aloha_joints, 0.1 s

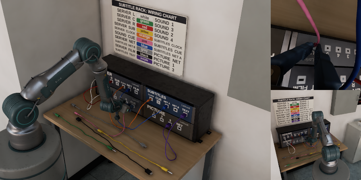R joints 23 58 112 -22 -49 14, 675 -197 67, 85 -6 -53, 15 98 14, 10. Torso joints 232. Base. Camera -738 -980 1170, 76 40 -52, 46 -89 -1
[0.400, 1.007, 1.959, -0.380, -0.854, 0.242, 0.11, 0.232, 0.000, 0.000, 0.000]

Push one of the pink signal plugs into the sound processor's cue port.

[0.397, 1.009, 1.943, -0.381, -0.841, 0.248, 0.08, 0.232, 0.000, 0.000, 0.000]
